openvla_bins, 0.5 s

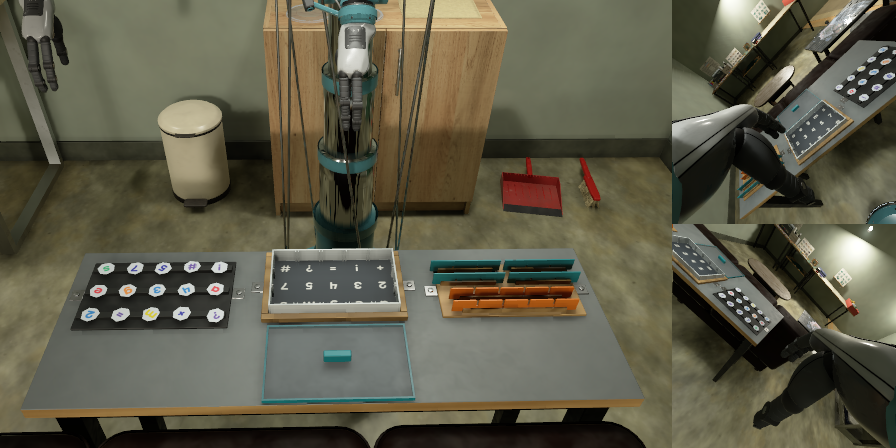R -534 -292 1133, -1 75 66, 7 66 -75, 90, tips 15 -7 124, 24 96 126, 6 101 125. L 22 -205 1041, -1 75 66, -3 -66 75, 92, tips 15 7 124, 21 -99 126, 4 -100 125. Base. Camera 784, 1 -75 -66

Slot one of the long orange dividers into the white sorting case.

160 177 71 129 94 99 123 128 143 128 128 114 128 128 113 128 189 159 93 128 128 128 125 128 113 128 128 143 128 128 143 128 128 128 128
